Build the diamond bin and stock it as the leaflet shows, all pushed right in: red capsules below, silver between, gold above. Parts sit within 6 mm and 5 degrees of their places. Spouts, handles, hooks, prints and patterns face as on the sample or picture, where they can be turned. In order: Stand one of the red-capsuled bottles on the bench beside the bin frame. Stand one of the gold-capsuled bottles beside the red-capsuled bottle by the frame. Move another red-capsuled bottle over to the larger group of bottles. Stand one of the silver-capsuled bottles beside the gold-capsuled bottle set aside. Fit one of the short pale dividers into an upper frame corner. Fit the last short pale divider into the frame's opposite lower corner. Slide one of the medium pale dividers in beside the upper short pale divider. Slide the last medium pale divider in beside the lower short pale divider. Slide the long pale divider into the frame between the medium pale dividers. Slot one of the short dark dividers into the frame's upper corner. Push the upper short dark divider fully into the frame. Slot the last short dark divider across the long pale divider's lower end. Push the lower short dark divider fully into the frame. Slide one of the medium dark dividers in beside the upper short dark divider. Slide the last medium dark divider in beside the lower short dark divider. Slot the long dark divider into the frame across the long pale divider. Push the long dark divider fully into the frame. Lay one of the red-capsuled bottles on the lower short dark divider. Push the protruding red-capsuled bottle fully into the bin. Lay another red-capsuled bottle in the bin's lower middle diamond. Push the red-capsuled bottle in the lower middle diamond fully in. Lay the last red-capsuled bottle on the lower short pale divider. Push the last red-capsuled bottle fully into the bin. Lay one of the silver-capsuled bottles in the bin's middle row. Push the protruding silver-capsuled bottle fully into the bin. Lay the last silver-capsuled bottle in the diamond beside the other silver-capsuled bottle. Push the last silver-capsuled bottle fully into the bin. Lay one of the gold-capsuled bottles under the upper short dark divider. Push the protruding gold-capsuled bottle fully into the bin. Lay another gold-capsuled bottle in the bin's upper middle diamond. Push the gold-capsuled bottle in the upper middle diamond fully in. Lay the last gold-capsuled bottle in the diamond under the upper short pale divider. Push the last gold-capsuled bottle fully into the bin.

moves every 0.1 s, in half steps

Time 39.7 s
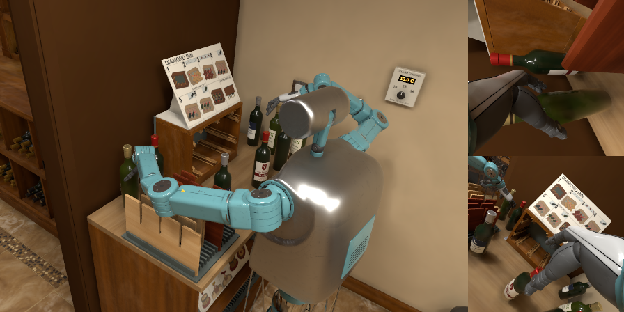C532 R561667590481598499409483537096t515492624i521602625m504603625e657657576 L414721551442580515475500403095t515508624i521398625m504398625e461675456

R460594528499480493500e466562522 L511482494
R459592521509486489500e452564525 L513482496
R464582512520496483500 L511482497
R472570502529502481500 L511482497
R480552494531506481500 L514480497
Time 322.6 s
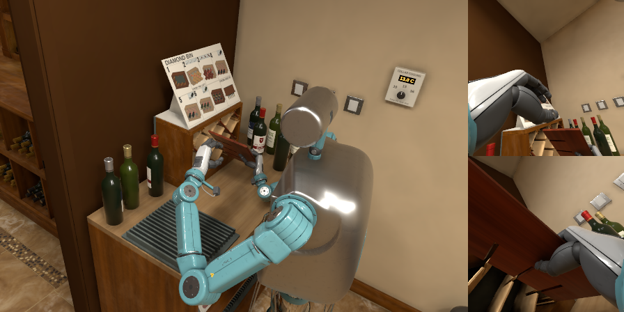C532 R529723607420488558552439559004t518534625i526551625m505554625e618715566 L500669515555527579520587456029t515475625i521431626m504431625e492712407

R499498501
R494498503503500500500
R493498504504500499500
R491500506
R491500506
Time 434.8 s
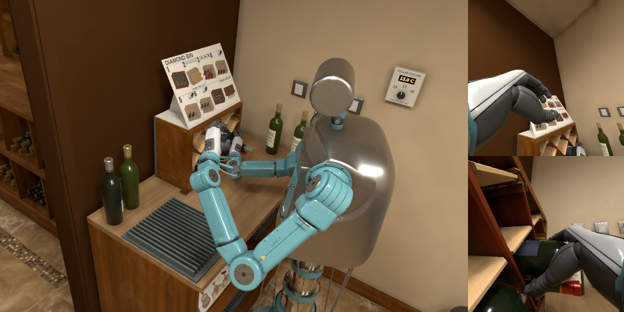C532 R514724638469533589550426545096t515489623i521604625m504605625e585710570 L503648509540529587535583456029t515475625i521431626m504431625e524700413

R496502493t499499500
R496500493
R496500496
R497500497
R506498486
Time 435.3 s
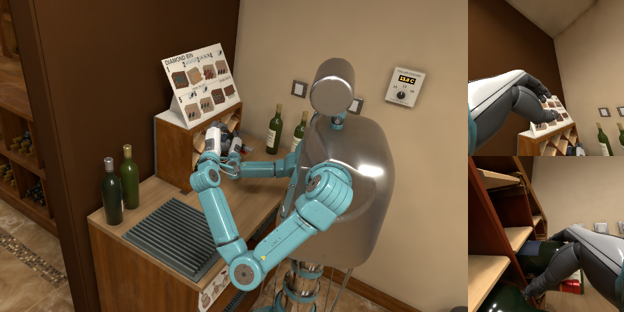C532 R513725636469533589550426545096t515488623i521604625m504605625e584711570 L503648509540529587535583456029t515475625i521431626m504431625e524700413

R520492469
R536490454t500501501
R547488440501500499500
R559494437504494493500
R570506443507488485500
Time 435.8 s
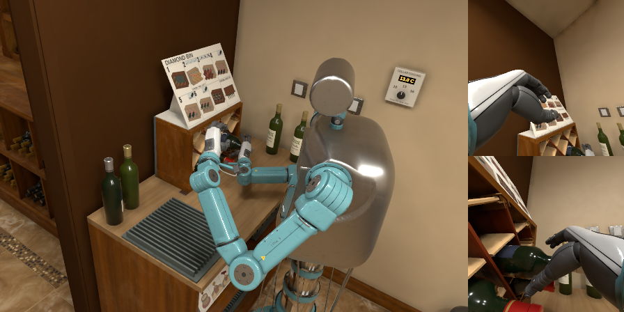C532 R525723622467533588545423545096t515489623i521604625m504605625e598713565 L503648509541529587535583456029t515475625i521431626m504431625e524700413

R580516453512482478500
R580524459512480475500
R577528464513478473500e595468520
R574528464513478473500e587462524
R567526468513478473500
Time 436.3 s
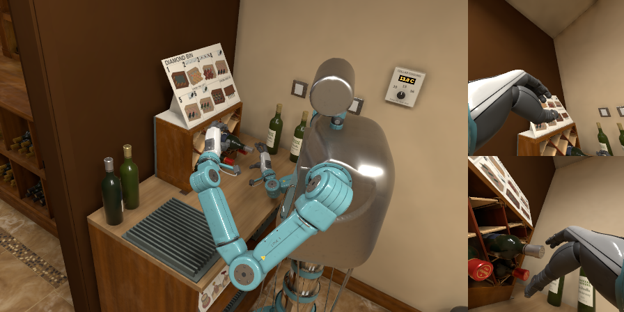C532 R546729611458532585516411542096t515489623i521604625m504605625e625706568 L503648509541529587535583456029t515475625i521431626m504431625e524700413

R555524474512480475500
R540522481512480475500
R520518489512480478500
R507516493512482478500
R501516496510482476500
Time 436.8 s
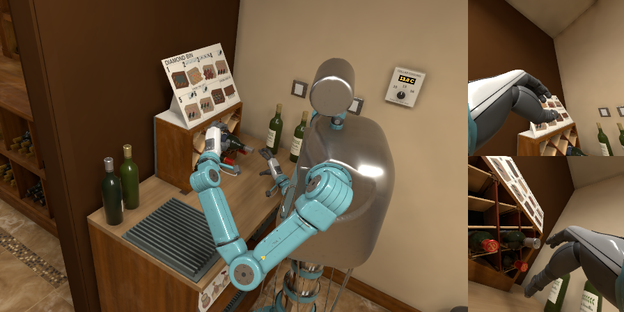C532 R553735607450534580488406532096t515489623i521604625m504605625e636698574 L503648509540529587535583456029t515475625i521431626m504431625e524700413

R501514499509484480500
R501512499507486485500
R500508497504492490500
R499502499501496496500
R499500501
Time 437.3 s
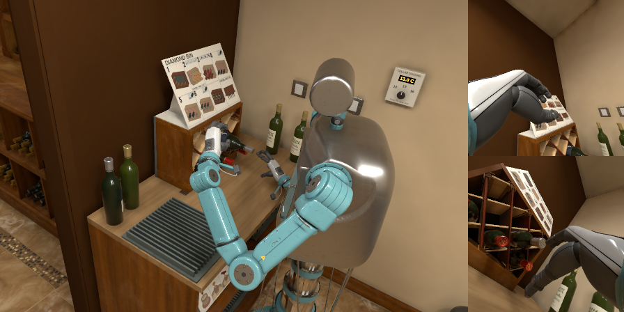C532 R553737606446535577475407526096t515489623i521604625m504605625e637695578 L503648509540529587535583456029t515475625i521431626m504431625e524700413

hold
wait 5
R499502501
hold
hold
hold
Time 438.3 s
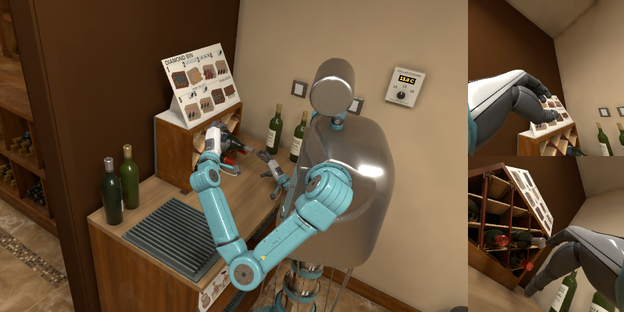C532 R553737607446535577476407526096t515489623i521604625m504605625e637695578 L503648509540529587535583456029t515475625i521431626m504431625e524700413

R489500508
R476500518
R463500525
R456500529
R452500533
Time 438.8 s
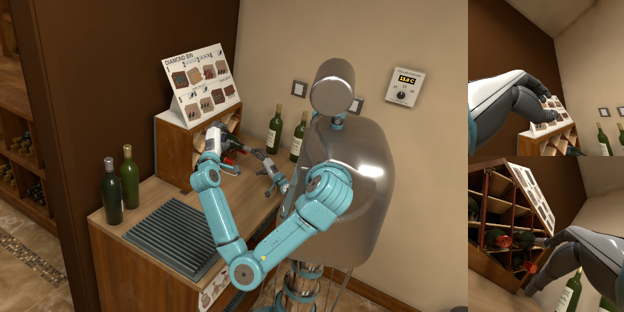C532 R546737611446535577476406526096t515489623i521603625m504605625e632698579 L504648509540529587534583456029t515475625i521431626m504431625e524700413

R450500535
R453500532i501502499
R460500528
R469500522i501503499
R476502515
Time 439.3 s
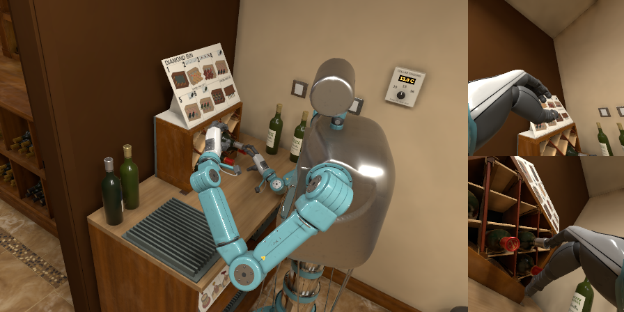C532 R536737618446534577477406526096t515489623i520602625m504605625e625700581 L504648509540529587534583456029t515475625i521431626m504431625e524700413

R486502511i502505499
R494500506
R507500496
R517500489
R526500483
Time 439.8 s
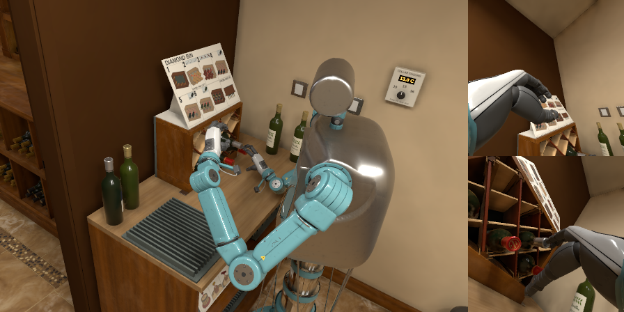C532 R536737618446535577476406526096t515489623i522606624m504605625e625700581 L503648509540529587535583456029t515475625i521431626m504431625e524700413

R526500483i499499501
R517500489i499498501
hold
hold
hold
hold
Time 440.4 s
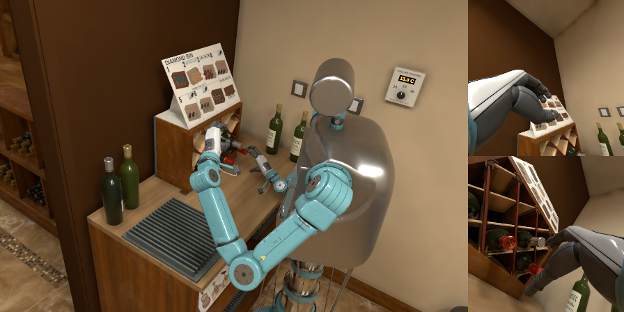C532 R540737615446535577476407526096t515489623i521605625m504605625e628699581 L503648509540529587535583456029t515475625i521431626m504431625e524700413

R509500494
R516500490
R519500487
R519500487
hold
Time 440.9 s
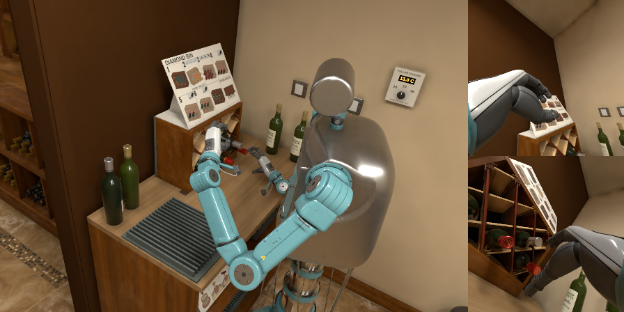C532 R543737613446536577476407526096t515489623i521605625m504605625e631698580 L503648509540529587534583456029t515475625i521431626m504431625e524700413

hold
R500500500
hold
B500500499
B500499491
B499497475
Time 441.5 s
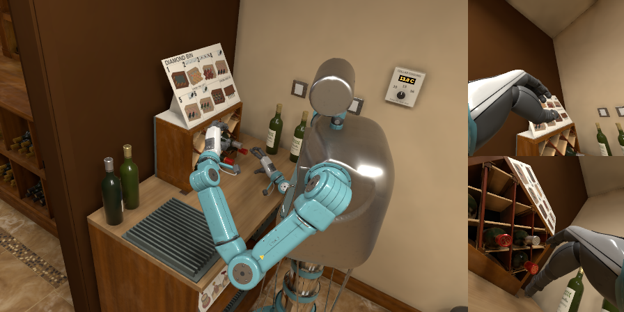C532 R546737614448535578476407527096t515489623i521605625m504605625e632698579 L504648511542529586534583455029t515475625i521431626m504431625e523700414

B499495459
B499493446
B498492438
B498492436
B498493440
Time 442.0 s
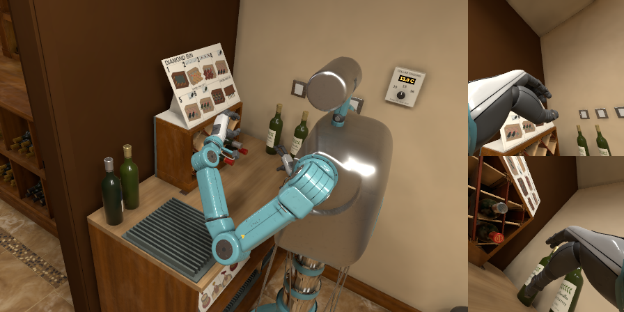C532 R578737625466536587483407531096t515489623i521605625m504605625e653698573 L515648534560529574523583449029t515475625i521431626m504431625e513700433

B498494448
B499495461
B500497477
B500499490
R499500499 B500499487
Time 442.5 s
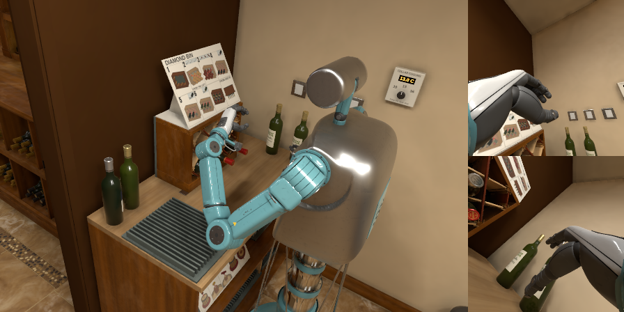C532 R595737627476535590486407533096t515489623i521605625m504605625e665698566 L521648544568529567517583447029t515475625i521431626m504431625e508700446

B501497472
B501494455
B501492443
B501492437
B501492436
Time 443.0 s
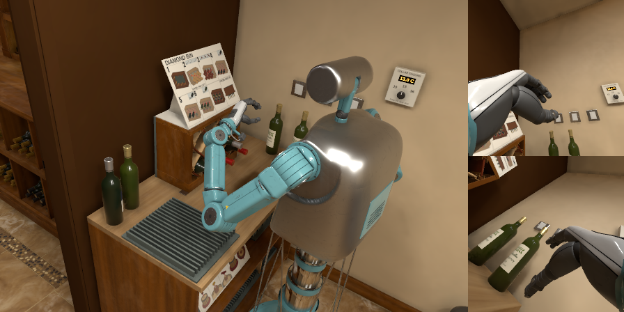C532 R624737628494536593493407535096t515489623i521605625m504605625e679698556 L535648561580529553506583444029t515475625i521431626m504431625e503700465

B501493441
B500494451
B500495464
B500498480
hold
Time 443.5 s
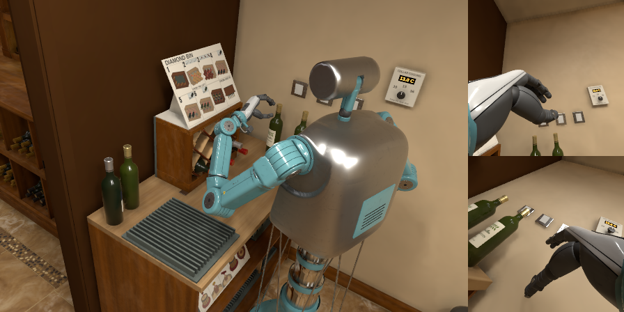C532 R645737624508536593498407536096t515489623i521605625m504605625e691698543 L548648571586529541498583444029t515475625i521431626m504431625e502700483

hold
hold
hold
hold
hold
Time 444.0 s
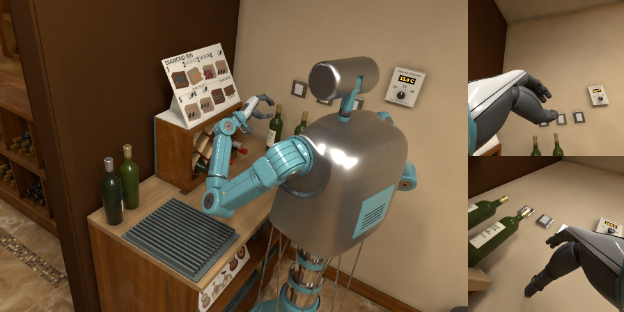C532 R644737624507535593498407536096t515489623i521605625m504605625e690698543 L547648570586529541499583444029t515475625i521431626m504431625e502700483

hold
L496504501500498500500
L477522508498490507500
L439554518498474518500
L392592521495456532500
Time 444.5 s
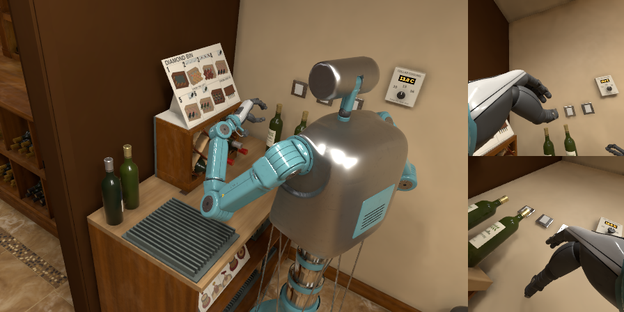C532 R644737624507535593498407536096t515489623i521605625m504605625e690698543 L538656573577537552498582443029t515475625i521431626m504431625e501700479

L350626512490444547500
L312652488484438563500e477490396
L283662455478438580500e477478385
L266656418469442592500e475462379
L262632383461450600500e475446385
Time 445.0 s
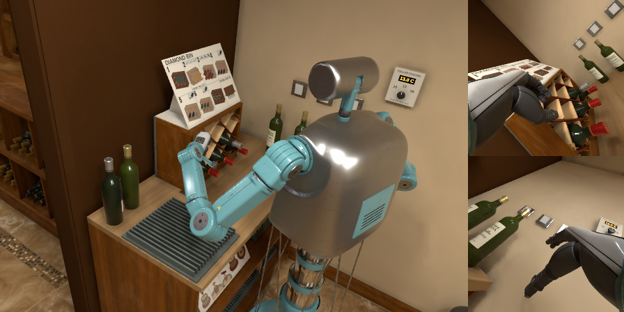C532 R644737624507535593498407536096t515489623i521605625m504605625e690698543 L480698562500578563483562423029t515475625i521431626m504431625e495695451

L274598360456462601500e477436396
L298560356454474596500e478432412
L332526368454484584500e480434433
L373500392458490569500e485444453
L413490425468494548500e490458470
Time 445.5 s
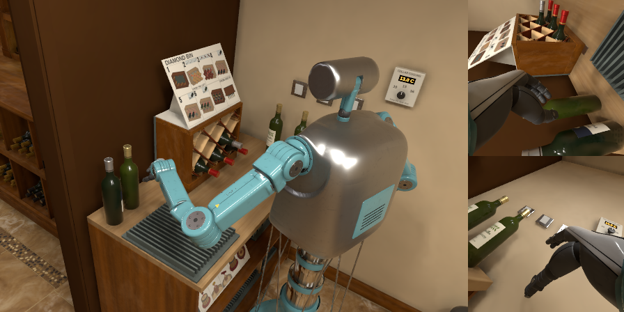C532 R644737624507535593498407536096t515489623i521605625m504605625e691698543 L432708527432568527470508405029t515475625i521431626m504431625e490679430

L454492458481498527500e495476486
L482496484
hold
hold
L499502501t500499500i500501500m500501500
L484506498t500505500i500495500m500495500
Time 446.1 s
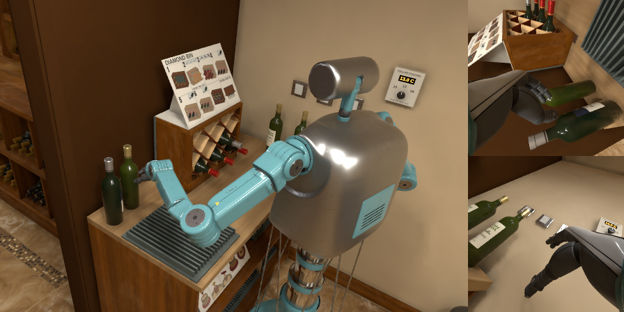C532 R644737624508535593498407536096t515489623i521605625m504605625e690698543 L427707523427564523470500405029t515475625i521431626m504431625e489675428

L466510497t500510500i500490500m500490500
L449516497t500516500i500485500m500484500
L441522496t500518500i500483500m500483500
L449524499t500519500i500482500m500482500
L465522504t500519499i500482499m500482500
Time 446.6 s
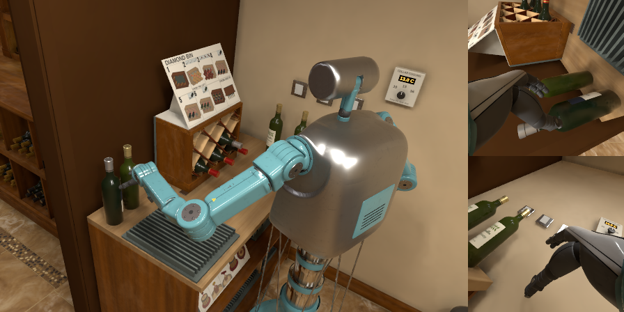C532 R644737624508535593498407536096t515489623i521605625m504605625e690698543 L415712522427565523470500405069t515495625i522411626m504411626e486676434

L483512503i499490500m500487500
L496504501i500493499
hold
hold
Li500499500
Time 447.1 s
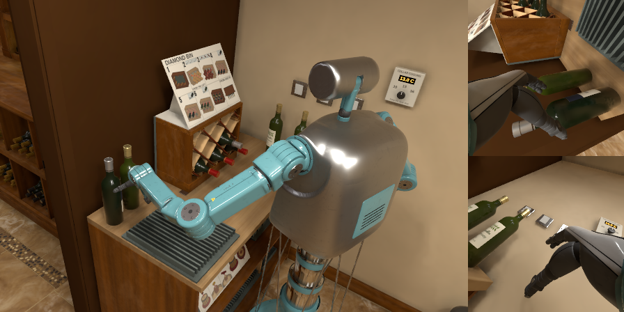C532 R644737624508535593498407536096t515489623i521605625m504605625e690698543 L413714523427565523470500405095t515508624i521398625m504398626e485677436

hold
hold
hold
L499500499
hold
L499500499
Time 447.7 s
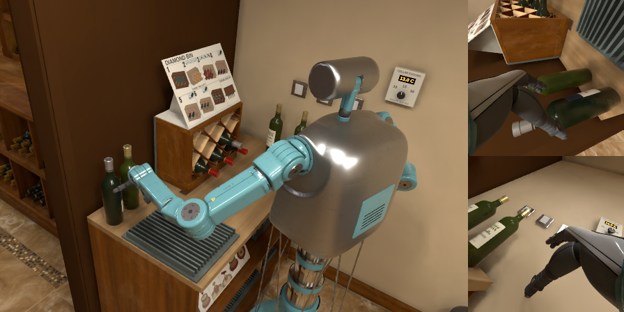C532 R644737624508535593498407536096t515489623i521605625m504605625e690698543 L412714522427564523470500405095t515508624i521398625m504398626e485677436

hold
hold
L490508501499506501500
L480514503499512501500
L474520505500512500500
L470526510500510500500
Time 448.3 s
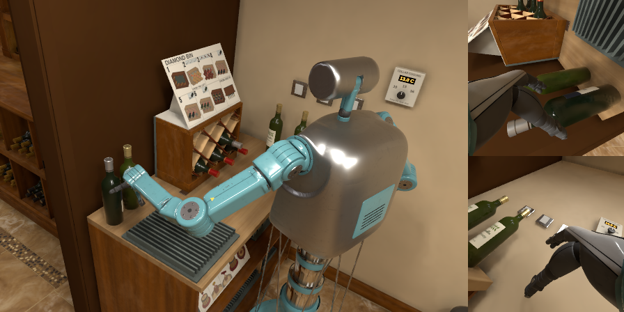C532 R644737624508535593498407536096t515489623i521605625m504605625e690698543 L409716523429564527464500407095t515508624i521398625m504398626e485679440

L466530514
L464532515500502500500
L463532517
L464534515
L466532514
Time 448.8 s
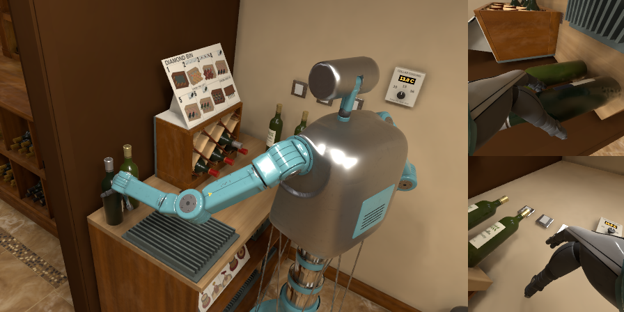C532 R644737624508535593498407536096t515489623i521605625m504605625e690698543 L399725527429564530461500408095t515508624i521398625m504398626e482682457

L472526511499500501500
L484514507
L494506503
hold
hold
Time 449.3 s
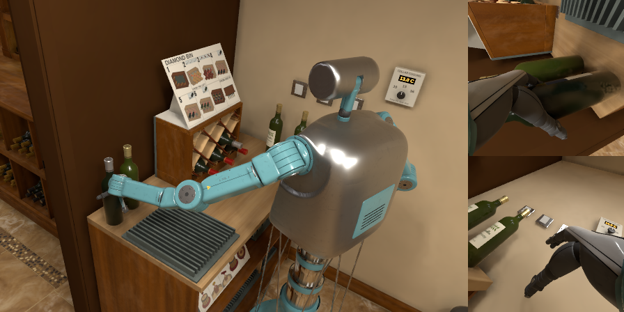C532 R644737624508535593498407536096t515489623i521605625m504605625e690698543 L395729529429564530461499408095t515508624i521398625m504398626e481680466

Lt500497500i500502500m500502500
Lt500495500i500505500m500504500
Lt500495500i500505500
Lt500495500i500504500m500504500
Lt500495500i500504500m500504500
Lt500495500i500504500m500504500
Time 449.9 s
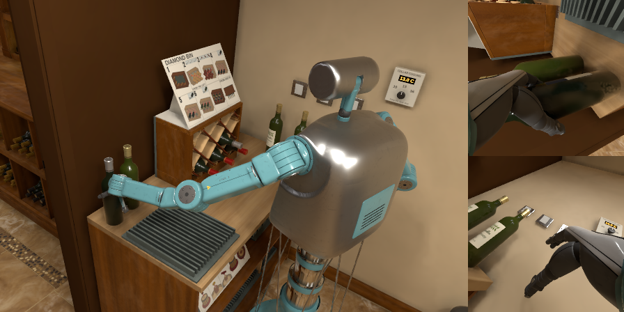C532 R644737624508535593498407536096t515489623i521605625m504605625e690698543 L395729529429564529461499408082t515501624i521404626m504403626e481680465

Lt500495500i500504500m500504500
Lt500495500i500504500m500505500
Lt500495500i500504500
Lt500495500i500504500m500505500
Lt500495500i500504500m500505500
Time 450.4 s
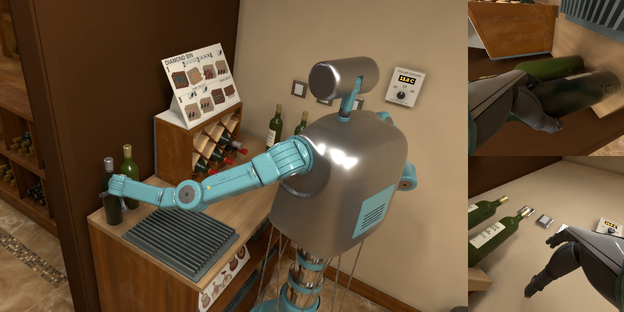C532 R644737624508535593498407536096t515489623i521605625m504605625e690698543 L395729529429564529461499408069t515494624i521411626m504410626e481680465

Lt500501500i500504500m500505500
Lt500501500i500499500m500505500
Li500499500m500505500
Lm500505500
Lm500505500
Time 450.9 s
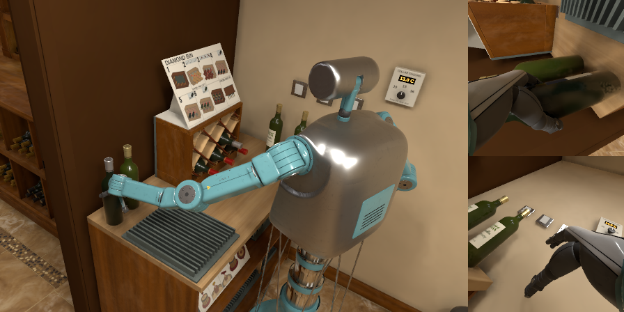C532 R644737624508535593498407536096t515489623i521605625m504605625e690698543 L395729529429564529461499408066t515495624i521411625m504417626e481680465

Lt500491500i500505500m500503499
Lt501474498i499516500m500508498
Lt503459492i499526497m500513496
Lt503457490i499528496m500515496
Lt503456489i500530495m501518496
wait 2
Li499530495
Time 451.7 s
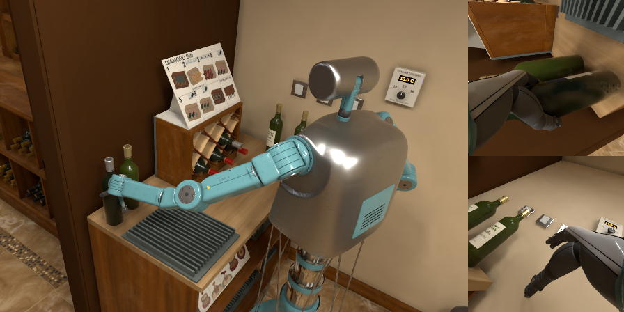C532 R644737624508535593498407536096t515489623i521605625m504605625e690698543 L395729529429564530461500408059t515490624i521413625m504418625e481680465

hold
L501496501
L501478501
L500456500
L499426499501500501500
L504410499499502504500
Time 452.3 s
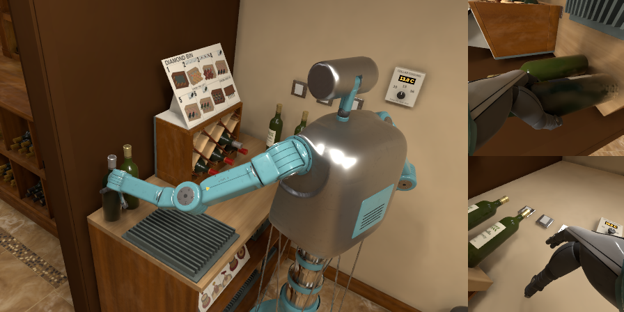C532 R644737625508535593498407536096t515489623i521605625m504605625e690698543 L395722529429564529461499408058t517490624i522413625m504420625e480679461

L521418499487508510500
L534442500477512517500
L540464500473514521500
L541476502474516522500
L544480502474516522500
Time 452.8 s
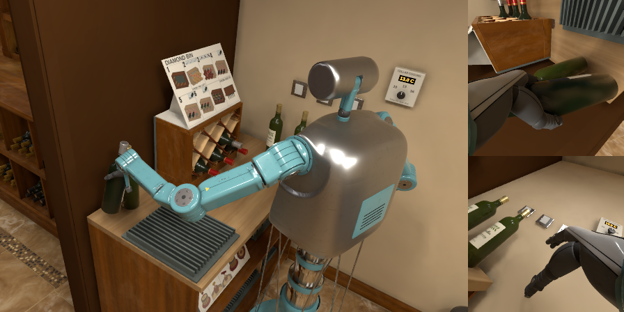C532 R644737624508535593498407536096t515489623i521605625m504605625e690698543 L403709529423558525454475415058t518489624i522412625m504420625e479674449

L545482503474516522500t499458489i498532495
L551484506473518524500e497480475
L558488511473518524500t497459489e497482477
L566490514474518525500e500488483
L575492516477518525500e503496486
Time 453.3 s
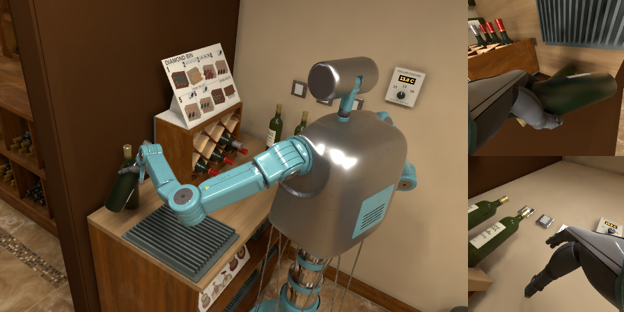C532 R644737624508535593498407536096t515489623i521605625m504605625e690698543 L416707531415546525450445432058t519489624i521412625m504419625e479670443

L582496521477518525500e504502493
L589500525478520527500
L596502529480522528500t496460489
L604504532480522528500
L607506535481520527500
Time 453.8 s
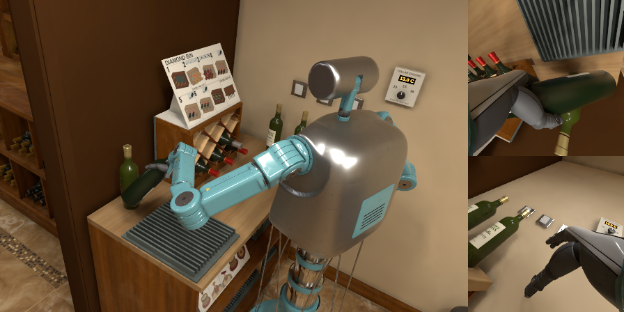C532 R644737624508535593498407536096t515489623i521605625m504605625e690698543 L441708538411530534456423454057t519488624i521411625m504419625e481674443

L606508537484520527500t494460489i500533495
L606508537486520525500
L606508537486520525500
L606508537484520527500
L604508535486520528500
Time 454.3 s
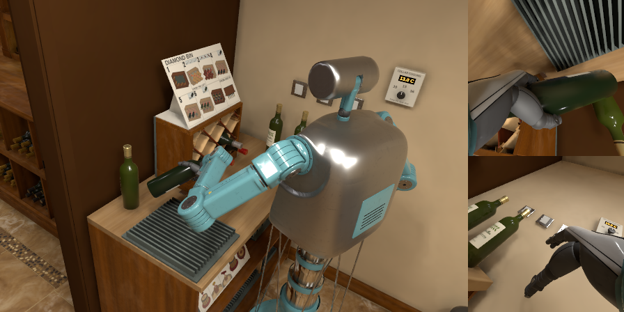C532 R644737624508535593498407536096t515489623i521605625m504605625e690698543 L469711549414516548468410472057t517487624i522411625m504419626e486686454

L604508535487520527500
L603508537484520527500
L603508539483522528500t496462490
L600508539483524528500
L594510539481524527500
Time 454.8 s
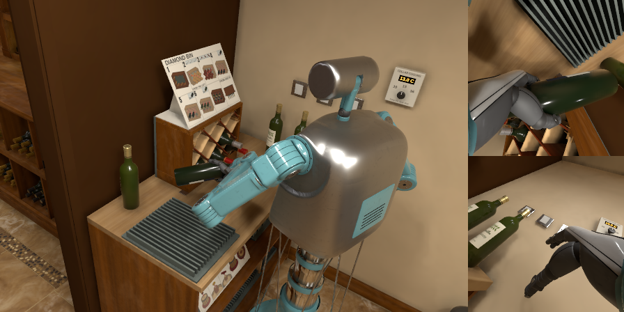C532 R644737625508536593498407536096t515489623i521605625m504605625e690698543 L497715560423504563486402489056t516486624i522411625m504419626e496697471

L586508539480526525500
L577508539478526524500
L566508539479528521500
L556508537477528520500
L549506536476528518500
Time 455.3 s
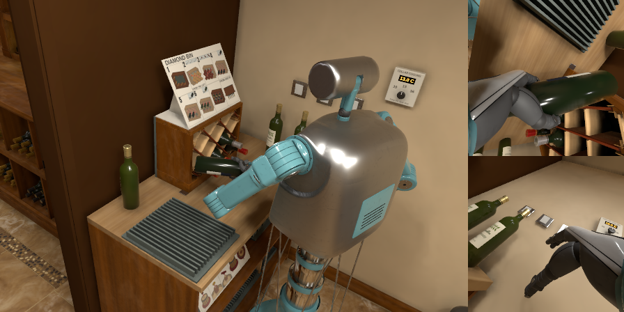C532 R644737625508536593498407536096t515489623i521605625m504605625e690698543 L518718571440505580505401509056t514486624i522411625m504419626e504700487

L541504536474528517500
L535504536476528515500
L529504536476528515500
L525504534476528515500
L522504534476528515500
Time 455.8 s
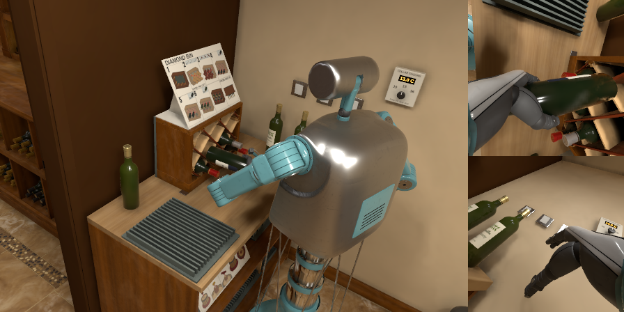C532 R644737625508536593498407536096t515489623i521605625m504605625e690698543 L527721582461518590521406528056t512486624i522411625m503418626e506696498

L518502536477526514500
L500500534483518511500t502463490m502518495
L481498532490512507500
L481496518
L493494504
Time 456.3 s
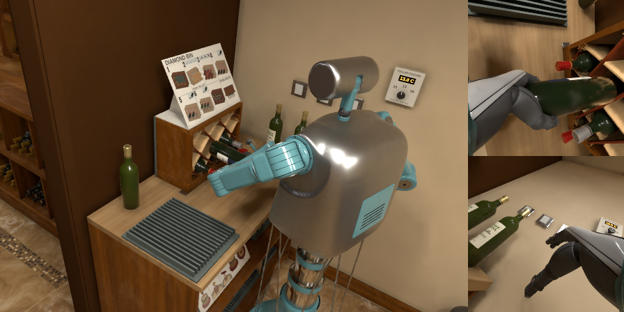C532 R644737625508536593498407536096t515489623i521605625m504605625e690698543 L527723591474529592531412537056t511486624i522411625m503418625e505691504

hold
Lt504463490i498534494
L500494497503500506500
hold
hold
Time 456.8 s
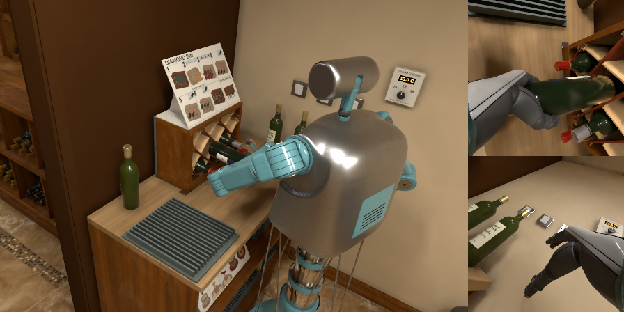C532 R644737625508536593498407536096t515489623i521605625m504605625e690698543 L527723590474528592532412536056t514486624i520411625m503419625e505691504

L501496499
L501498501501498504500
L496504507500494503500
L493508513499490501500
L496504510501492501500
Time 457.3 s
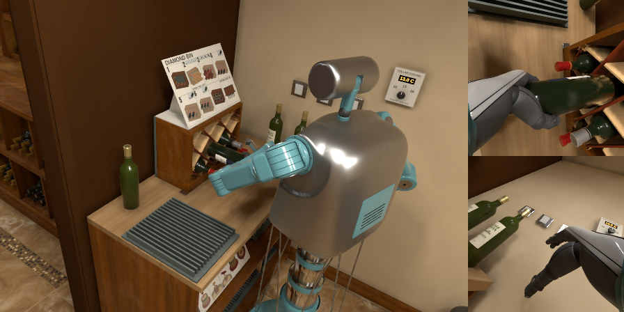C532 R644737625508536593498407536096t515489623i521605625m504605625e690698543 L526724592470529591530413538056t514486624i520411625m503419625e507691505

L500498503
hold
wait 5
L501494499
hold
hold
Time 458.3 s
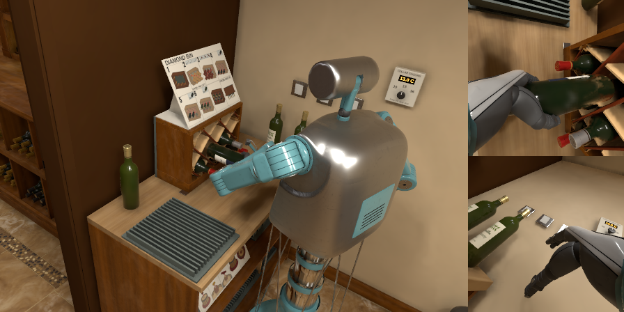C532 R644737625508536593498407536096t515489623i521605625m504605625e690698543 L526725593469529591529412538056t514486624i520411625m503419625e507691505

L500494500
L494492503500502503500
L491492506
L490494504
L491496506
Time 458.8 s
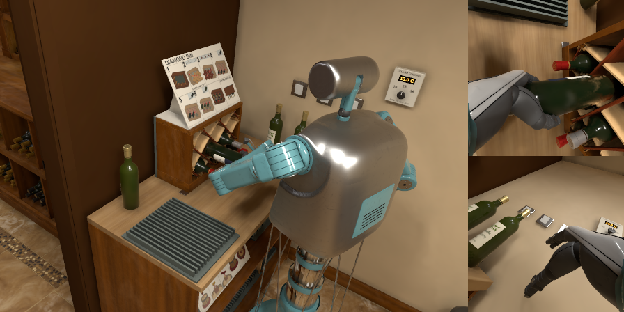C532 R644737625508536593498407536096t515489623i521605625m504605625e690698543 L524724594470529591529412538056t514486624i520411625m503419625e506690505

L491494506
L491494506
L491496503
L491496503t503463490i500534495
hold
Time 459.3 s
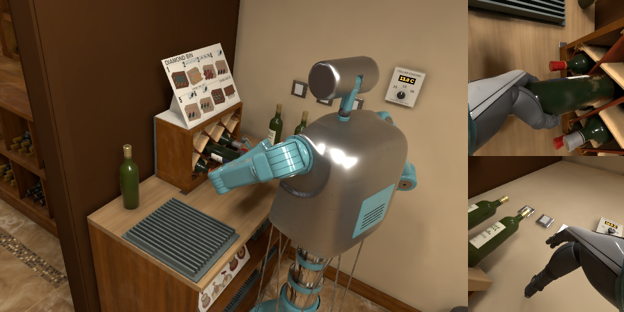C532 R644737625508536593498407536096t515489623i521605625m504605625e690698543 L521724596470529591529412538056t515486624i520411625m503419625e505690506

hold
hold
L484494510e499500501
L466496522
L453496529
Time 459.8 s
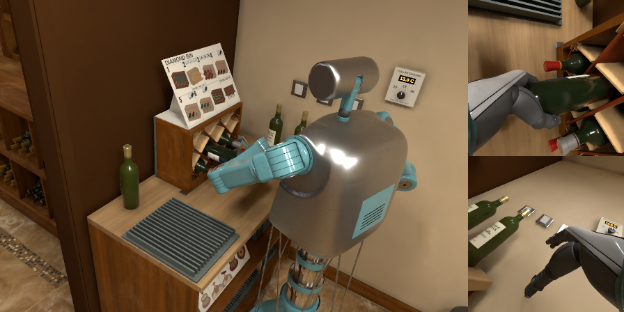C532 R644737625508536593498407536096t515489623i521605625m504605625e690698543 L517725599470529591529412538056t516486624i520411625m503419625e505689506

L452494531
L452494531t500462490m502517496
L452496531
L452496531
L453494529
